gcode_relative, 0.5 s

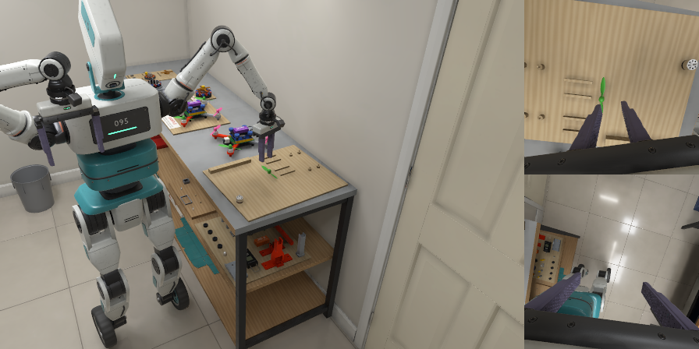R 318 -194 403, 0 0 -100, 0 -100 0, 128. L 236 568 106, -1 0 -100, 18 -98 0, 41. Base. Camera 1459 -402 1020, -66 52 -54, 60 80 3

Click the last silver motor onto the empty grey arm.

T2 G91 G1 X49.5 Y-104.3 Z-15.7
